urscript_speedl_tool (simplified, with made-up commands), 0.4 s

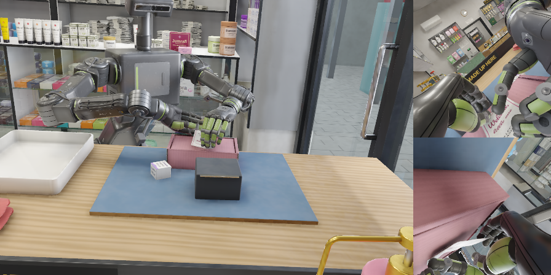R 3 385 1092, 99 16 -5, -4 52 85, 20, tips 15 30 124, 21 67 125, 4 63 125, -12 64 121, -28 66 110. L 24 401 1014, -25 86 -45, 38 52 77, 4, tips 15 -39 124, 21 -57 126, 4 -58 125, -13 -58 121, -27 -60 109. Base. Camera 1357, 2 35 94, 100 -6 0

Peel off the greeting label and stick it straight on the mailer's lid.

right: speedl(in_tool([-0.013, 0.018, 0.000, 0.00, 0.00, 0.00]), a=5)
right: rq_move(207)
right: set_thumb([0.000, 0.000, 0.000])
right: set_index([-0.001, -0.003, 0.000])
right: set_middle([0.000, 0.000, 0.000])
right: set_ring([0.000, 0.000, 0.000])
right: set_little([0.000, 0.000, 0.000])
left: speedl(in_tool([-0.001, 0.000, 0.001, 0.00, 0.00, 0.00]), a=5)
left: rq_move(182)
left: set_thumb([0.000, 0.003, 0.000])
left: set_index([0.000, 0.000, 0.000])
left: set_middle([0.000, 0.000, 0.000])
left: set_ring([0.000, 0.000, 0.000])
left: set_little([0.000, 0.000, 0.000])
set_base([0.000, 0.000, 0.000])
